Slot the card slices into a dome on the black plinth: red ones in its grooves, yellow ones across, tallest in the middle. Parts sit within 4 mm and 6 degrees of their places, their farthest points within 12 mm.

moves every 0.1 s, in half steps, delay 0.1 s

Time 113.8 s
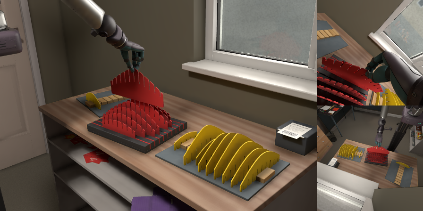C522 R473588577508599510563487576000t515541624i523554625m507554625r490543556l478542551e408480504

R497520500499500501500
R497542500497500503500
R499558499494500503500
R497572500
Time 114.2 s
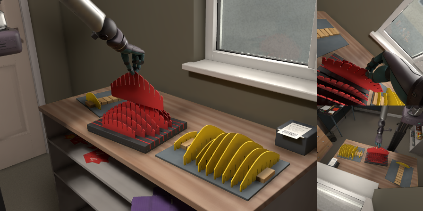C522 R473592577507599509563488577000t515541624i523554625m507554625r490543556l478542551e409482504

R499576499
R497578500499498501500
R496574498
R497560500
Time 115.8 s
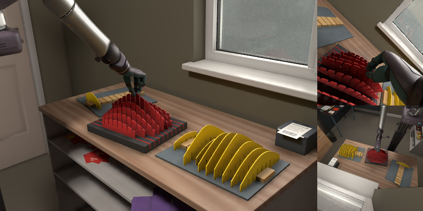C522 R473614577506600507563490577000t515541624i523554625m507554625r490543556l478542551e416500504

R484514509
R484514509
R488518508
R497520500i500495498
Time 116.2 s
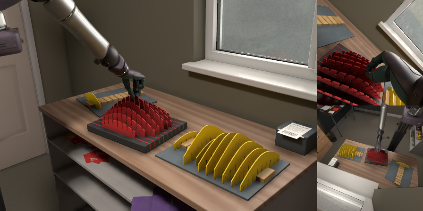C522 R472616578506600507563490577000t515541624i523554625m507554625r490543556l478542551e416503504

R507522493
R506516492
R503510494
R499504499
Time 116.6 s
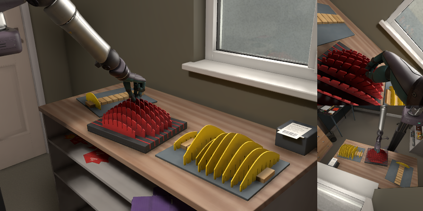C522 R473619577506600507563490577000t515541624i524554625m507554625r490543556l478542551e416506503

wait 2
Rt500507497i499498499m499496498
R497502500t500501500i500500501m500499500
R497500500t500498500i500502500m500502500
R497496500t500496500i500504500m500504500
R497484500t500496500i500505500m500504500
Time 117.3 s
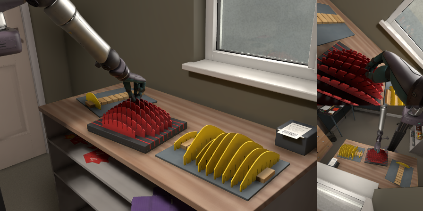C522 R473619577506600507563490577001t515540625i524555626m507555625r490543556l478542551e416506503

R497470503i500503500
R490450510t500497500i500500499r500499502l500500502
R480438522499502499500i500499500r500498506l501498505
R459446547500506497500t500499500m499500500r500498504l501497505
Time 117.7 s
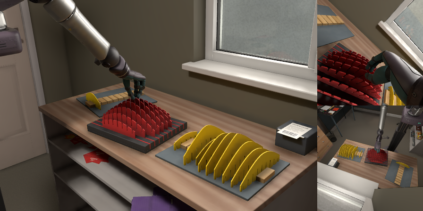C522 R473616577506600507563490577008t515536625i524559625m507559625r490543556l478542551e416502504

R440466571503508497500r500497504l501498505e511466529
R424492591504510496500r500498504l500500503e520500530
R418508600504512496500i500501500l500500502e527524532
R412518602504512496500l500500502e536540543
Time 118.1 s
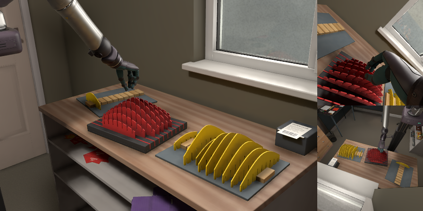C522 R465609587508599508566489574009t515534625i524558625m506559625r490539562l479539558e417495508

R412520602504512496500r500501502e540548553
R412520602504512496500e541556558
R414520604504512496500e542566570
R414520604504512496500e540574577
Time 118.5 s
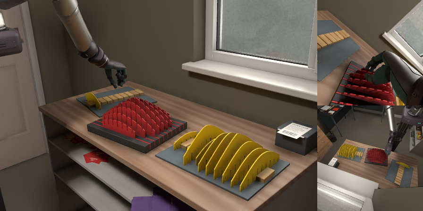C522 R451612605511599510571485569009t515534625i524559625m506559625r490540565l478539560e424503516

R414520604503512494500e539580587
R412520602503512494500e531588594
R412520602503512494500e526590603
R412520602504512496500e517590611
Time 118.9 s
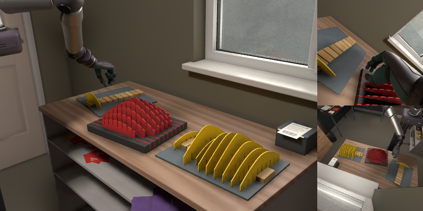C522 R437616622514598511575482563009t515534625i524559625m506559625r490540566l478539560e430516530

R414522601504512496500e508588619
R414526601504512496500e497592622
R417532598504510496500e485590624
R427548583504510496500e476588611
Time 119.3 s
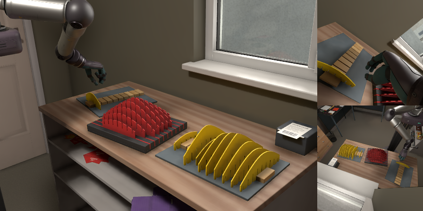C522 R423620640517598512579479557009t515534625i524559625m506559625r490540566l478539560e432531549

R442562566e471580591
R464562540503504497500e473564559
R481550521501502499500e481544532
R494530506
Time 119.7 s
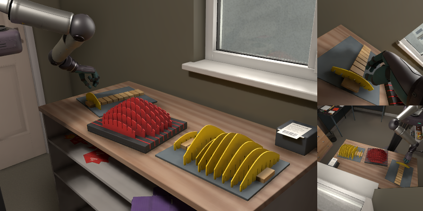C522 R412629652520597513581476553009t515534625i524559625m506559625r490540566l478539560e428544566

hold
hold
hold
hold
hold
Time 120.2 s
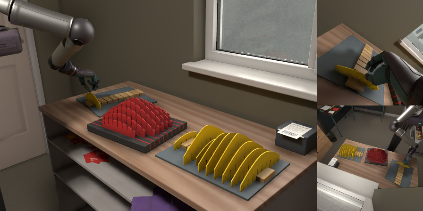C522 R411633653520597513581476553009t515534625i524559625m506559625r490540566l478539560e427547567

R500498497
R502498496
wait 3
R496504496e498498507
R493512496e500494517
